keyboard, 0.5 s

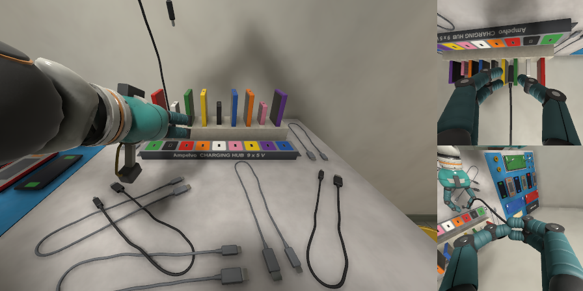R -118 -169 313, -65 76 0, -74 -63 23, 0, tips 0 -7 130, 12 3 130, -12 4 130. L -97 132 283, 16 47 87, -98 -4 20, 24, tips 0 21 145, 12 -20 147, -12 -19 146. Base. Head 0 33. Camera 260, 0 54 84, 100 0 0

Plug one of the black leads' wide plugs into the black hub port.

L> f1 s3 x16 thumb 0 -8 -1 index 0 10 0 middle 0 9 1
